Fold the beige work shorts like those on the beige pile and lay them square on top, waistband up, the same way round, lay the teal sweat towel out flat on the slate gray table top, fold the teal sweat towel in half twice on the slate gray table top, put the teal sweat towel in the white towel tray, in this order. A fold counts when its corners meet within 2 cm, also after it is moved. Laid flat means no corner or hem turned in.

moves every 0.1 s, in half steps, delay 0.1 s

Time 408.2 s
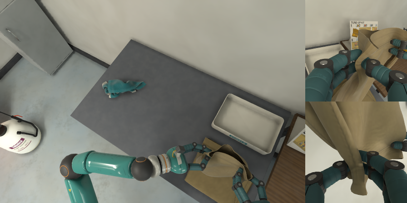C567 R559678259484528595403476491000t500490643i512506646m488508647e607702154 L533678276593528523531476408000t500512645i512502645m488499645e408688268

R496468500504502498500 L489470505504496498500
R496472496504504498500 L486472504504498500500
R491472493 L484474498502498500500
R488474487 L481476490502496500500
R484474480502504498500e495474493 L476476485
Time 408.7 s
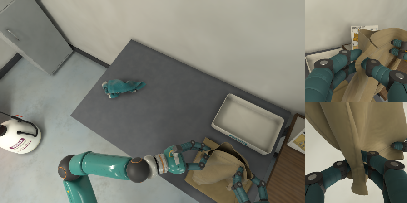C567 R556670259485526595403478491000t500490643i512506646m488508647e605698158 L530670276593526527533478408000t500512645i512502645m488499645e407685266

R481476474e495476493 L473476479
R476474471e494478497 L469478475502498500500
R474478469500504500500 L468480471502496500500
R474476465 L466478470
R474478463502504500500 L466482468500496502500
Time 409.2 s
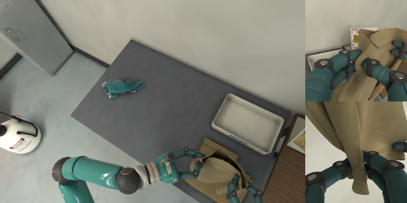C567 R549664252488526596402479493000t500490643i512506646m488508647e603692157 L523664268592526528534479408000t500512645i512502645m488499645e403683264

R474480463 L466482466
R476482463500504498500 L468484467502498500500
R476482465 L470486471502498500500
R478484468 L471486473502496502500
R481488472502504500500 L473488475
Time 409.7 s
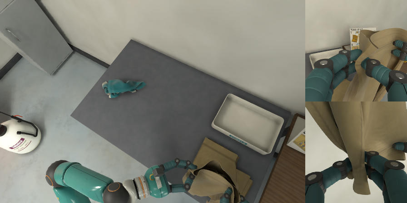C567 R542660244490526596402481495000t500490643i512506646m488508647e602687156 L516660261592525531536480409000t500512645i512502645m488499645e399681261

R485488476 L480490480500498500500
R490490483502504498500 L482494486500496500500
R497494488
R501498494500502500500 L494498499
hold
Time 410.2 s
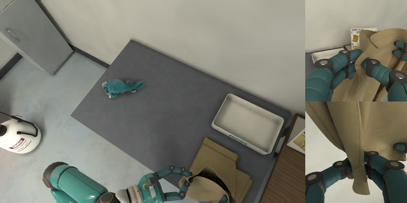C567 R539658239492525597402482497000t500490643i512506646m488508647e600684157 L513658256591525533538481409000t500512645i512502645m488499645e398680260

L496500502
hold
B500502500
B499505500
L494502503500500500500 B497509500
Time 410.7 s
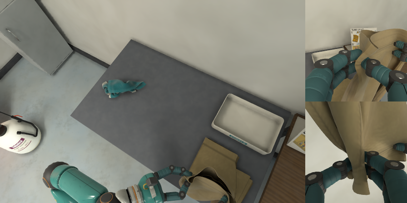C567 R538658240492525596402482497000t500490643i512506646m488508647e599684157 L512658257591526533538481409000t500512645i512502645m488499645e397680260

Le491498493 B495513500
B494517500
B493520500
B492523500
B491526500
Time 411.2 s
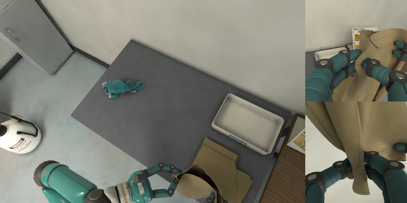C567 R528658242492525596402482497000t500490643i512506646m488508647e589684159 L502658259591525532537481409000t500512645i512502645m488499645e386680262

B490529500
B489532500
B488534500
B487535500
B487536500
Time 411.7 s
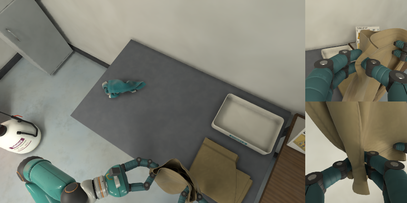C567 R510658247492525596402482497000t500490643i512506646m488508647e571684164 L484658264591525532537481409000t500512645i512502645m488499645e368680266

B487537500
B487538501
L494500503 B487538501
B487537500
B487536500
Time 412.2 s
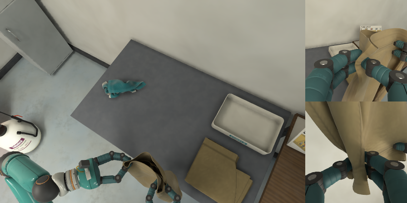C567 R490658251492525596402482497000t500490643i512506646m488508647e554684168 L464658268591525532538481409000t500512645i512502645m488499645e351680270

B487535500
B488534500
B489532500
B490530500
B491527500
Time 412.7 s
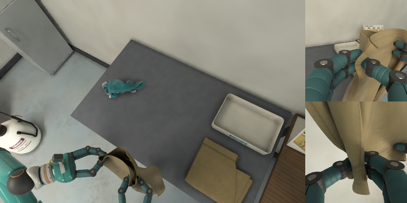C567 R471658256492525596402482497000t500490643i512506646m488508647e534684173 L445658273591525532538481409000t500512645i512502645m488499645e331680275

B491523500
B492520500
B494517500
B496513500
B497509500
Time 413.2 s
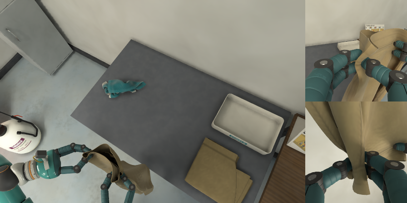C567 R458658259492525596402482497000t500490643i512506646m488508647e520684176 L432658275591525532538481409000t500512645i512502645m488499645e317680278

B498506500
hold
hold
hold
hold
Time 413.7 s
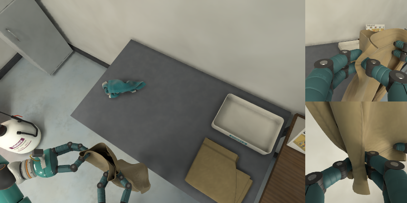C567 R457658259492525596402482497000t500490643i512506646m488508647e518684176 L431658276591525532538481409000t500512645i512502645m488499645e315680278

hold
R498498500500500500500 L498500500500500500500
L500500500
R502500498
hold
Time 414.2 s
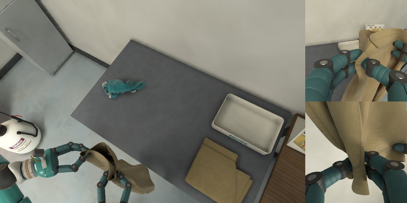C567 R456658259492525596402482496000t500490643i512506646m488508647e518684177 L431658276591525532537481409000t500512645i512502645m488499645e316679278

hold
hold
hold
hold
hold
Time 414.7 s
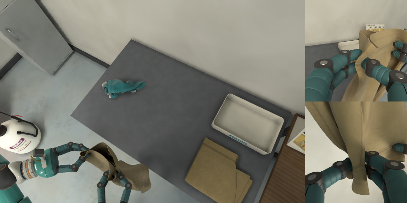C567 R456658259492525596402482496000t500490643i512506646m488508647e518684177 L431658276591525532537481409000t500512645i512502645m488499645e316679278

hold
hold
hold
hold
hold
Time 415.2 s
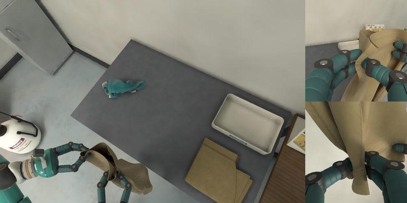C567 R456658259492525596402482496000t500490643i512506646m488508647e518684177 L431658276591525532537481409000t500512645i512502645m488499645e316679278

hold
hold
hold
hold
hold
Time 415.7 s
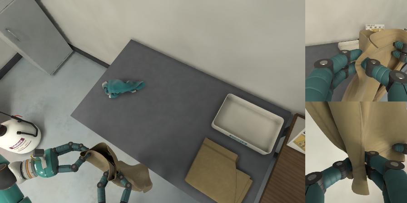C567 R456658259492525596402482496000t500490643i512506646m488508647e518684177 L431658276591525532537481409000t500512645i512502645m488499645e316679278

hold
hold
hold
hold
hold
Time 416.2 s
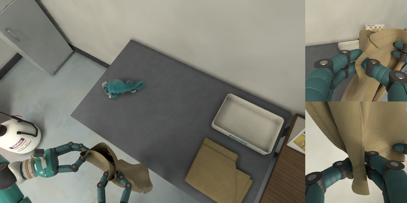C567 R456658259492525596402482496000t500490643i512506646m488508647e518684177 L431658276591525532537481409000t500512645i512502645m488499645e316679278

hold
hold
hold
hold
hold
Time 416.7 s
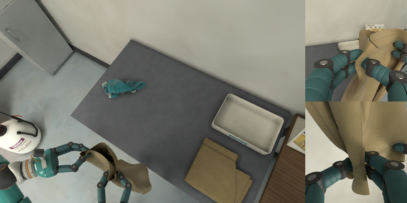C567 R456658259492525596402482496000t500490643i512506646m488508647e518684177 L431658276591525532537481409000t500512645i512502645m488499645e316679278

hold
hold
hold
hold
hold
hold
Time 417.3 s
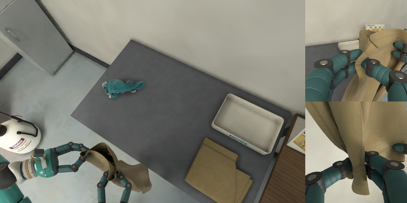C567 R456658259492525596402482496000t500490643i512506646m488508647e518684177 L431658276591525532537481409000t500512645i512502645m488499645e316679278

R502506498498500502500 L496508498498500502500
R500516496496500502500 L496518498496500502500
R500524496496502502500 L494526499494500503500
R500528496495502505500 L494530499495500505500
R500532496495500505500 L494532497495500505500
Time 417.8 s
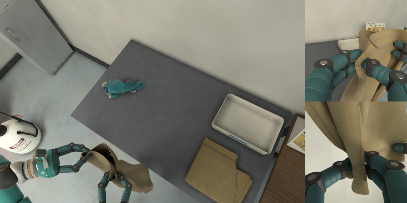C567 R456661259491527596402480497000t500490643i512506646m488508647e519685176 L431661275591527531537479410000t500512645i512502645m488499645e315680278

R499534494494500503500 L494536497494498503500
R497540494494502503500 L493540495494498503500
R497542494495502505500 L493542495495500505500
R497544494 L494544497496500504500
R497544494496500502500 L494548497496500504500
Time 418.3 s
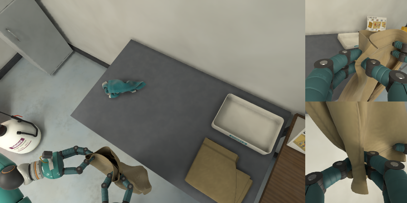C567 R455671258491532594403477498000t500490643i512506646m488508647e521688176 L430671274590532530538476411000t500512645i512502645m488499645e312683278

R497546494494500503500 L492548497495500505500
R497548494495500505500 L491548495495500505500
R497548494495502505500 L493550495495500505500
R499548494494502503500 L496550496494500503500
R500548496494500503500 L496548498494500503500
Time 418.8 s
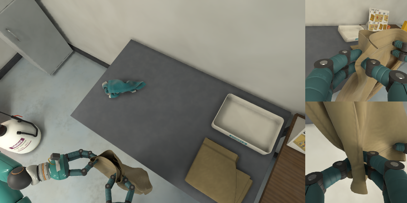C567 R454684257490536593404474499000t500490643i512506646m488508647e523693175 L429684273589536529539474412000t500512645i512502645m488499645e308686278

R500546496495500505500e507514491 L494548499495500505500e487506493
R500546498495500505500e507512491 L496548498495500505500e489504493
R502544498494502503500 L496546498495500505500
R502544498492500503500 L496546500493500505500
R502544500493500505500 L498544502491500505500
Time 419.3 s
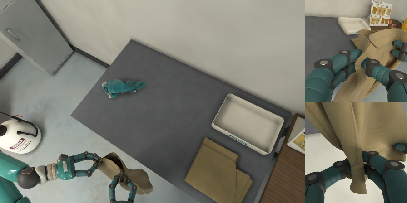C567 R454697257489540591404471501000t500490643i512506646m488508647e524698173 L428697273588540527540471413000t500512645i512501645m488499646e306688277

R504544502491500507500 L498544504491500507500
R504544504491500507500 L500546504491500507500
R505546505491500507500 L501546506491500505500
R505546507491500507500 L501546510491500505500
R507546509491500507500 L501548510491500507500
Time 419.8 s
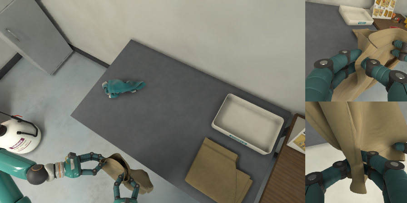C567 R454710258485547587406465503000t500490643i512506646m488508647e526705173 L429710274586547522541465416000t500512645i512501645m488499646e306691278

R509546511491500505500 L503548512491500507500
R509548511491500505500 L504548514491500505500
R508548513493500507500 L504548514491500505500
R508546513493500507500 L504548516491500505500
R510546513491500507500 L504548518491500507500
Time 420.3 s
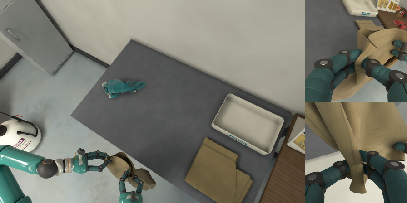C567 R456721261482552583408461505000t500490643i512506646m488508647e527711173 L430721277583552518542461419000t500512645i512501645m488499646e308694281

R510546515491500507500 L504546518491500507500e509506507
R512546517491502505500 L506546517491502505500e509506507
R512546517491500505500 L506544519491502505500
R510542519493500507500 L504544520489500505500
R510544517491500507500 L506544519489500505500
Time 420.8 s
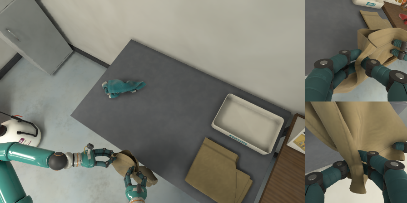C567 R458734266478558579410456508000t500490643i512506646m488508647e527717174 L433734282581557513544456421000t500512645i512501645m488499646e310697283

R512542517491500505500e500514502 L507544521491500507500
R512540519491500505500e498512504 L506542519491500507500
R512540519491500507500 L506540519491500505500
R512538519491500507500 L507538521491500505500
R512538517491502507500 L507538521491500507500
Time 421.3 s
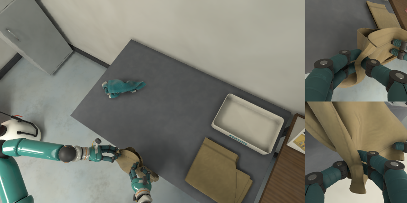C567 R461746272474563573414451511000t500490643i512506646m488508647e527724176 L435746288578563506546451426000t500512645i512501645m488499646e316701287

R512534519491502507500 L507536521489500507500
R514536520491500507500 L509536521489500505500
R517536522489500507500 L509536525489500505500
R517536522489500509500 L511536525487500508500
R519534524489500509500 L513536527487500508500
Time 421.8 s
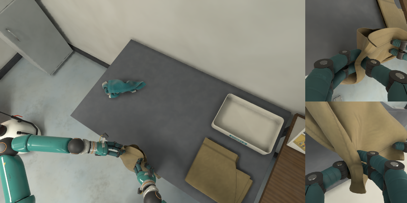C567 R464756278469567567417447516000t500490643i512506646m488508647e525728179 L439756294574567500548446431000t500512645i512501646m488499646e322705291

R521534526489500507500 L515534528489500507500e528512513
R521534528489500507500 L516532530489500505500
R521532528489500509500 L516532530489500505500
R521530528489500509500 L516532530487500508500
R524528529491502507500 L518528532487500508500
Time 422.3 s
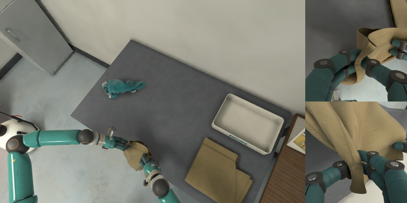C567 R468764285464571561421442520000t500490643i512506646m488508647e523732183 L443764301570571492551442436000t500512645i512501646m488499646e328709294

R524526529489502507500 L518526532489500505500
R523524527489500509500 L516524532489500505500
R523518527491500509500 L516520530489500507500
R523516527491500507500 L518518530489500507500
R524514529493500505500 L516514530491500505500
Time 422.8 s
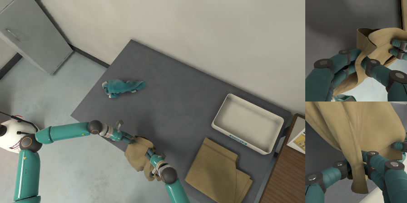C567 R474771293458573554425438526000t500490643i512506646m488508647e520736190 L448771309566573484554439443000t500512645i512501646m488499646e339716297

R522512530494502503500 L516512532494500503500
R524510531496502502500 L518512534496500502500
R526510531496502502500 L518512534496500502500
R526510533496502502500 L518510534496500502500
R524508533496500502500 L518510536496500502500
